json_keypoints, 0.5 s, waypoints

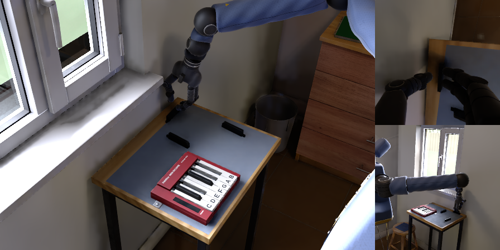R 927 -197 57, 25 13 -96, -93 -22 -28, 21, tips 0 -23 176, 15 21 178, -15 21 178. Base. Camera -26 773 1098, 52 -56 -65, -72 -69 2
{"arm": {"points": [896.2, -212.0, 171.6, 946.1, -192.2, 62.3, 907.3, -201.4, 50.8], "thumb": [0.0, -22.7, 176.3], "index": [15.2, 21.4, 178.1], "middle": [-15.2, 21.2, 177.9]}, "base": [0.0, 0.0, 0.000]}

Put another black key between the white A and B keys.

{"arm": {"points": [895.4, -210.9, 143.6, 945.7, -191.8, 34.3, 906.6, -201.3, 22.6], "thumb": [0.0, -22.8, 176.3], "index": [15.2, 21.8, 178.0], "middle": [-15.2, 21.2, 177.8]}, "base": [0.0, -0.1, 0.000]}
